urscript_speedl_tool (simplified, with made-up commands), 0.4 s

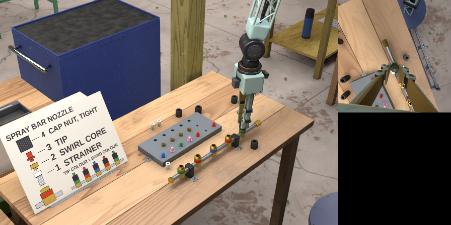R 307 1140 1595, 0 100 0, 22 0 -97, 29. Base. Camera 1248, 0 57 82, 100 0 0

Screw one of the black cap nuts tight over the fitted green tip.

speedl(in_tool([0.000, 0.000, 0.000, -0.01, 0.00, 0.01]), a=5)
rq_move(198)
set_base([0.000, 0.000, 0.000])
